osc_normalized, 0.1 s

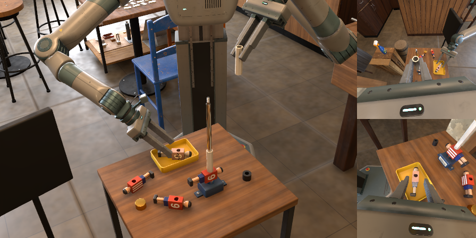R 517 -152 62, 6 67 -74, 99 -12 -2, 52. L 600 79 454, 46 -57 -67, -78 -63 0, 20. Base. Camera 1607 -67 978, -81 -3 -59, 1 100 -6

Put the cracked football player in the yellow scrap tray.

[0.036, -0.031, 0.013, -0.062, 0.063, -0.150, 0.18, 0.000, 0.000, 0.000, 0.000, 0.000, 0.000, 1.00, 0.000, 0.000, 0.000]
